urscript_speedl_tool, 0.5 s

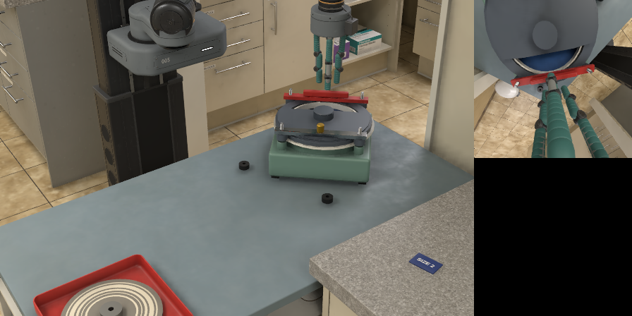R 214 820 1691, 0 100 0, -92 0 -39, 37. Base. Camera 993, -2 53 85, 100 3 0

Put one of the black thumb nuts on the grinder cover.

speedl(in_tool([-0.066, -0.171, 0.028, 0.00, 0.00, -1.61]), a=5)
rq_move(181)
set_base([0.000, 0.000, 0.000])
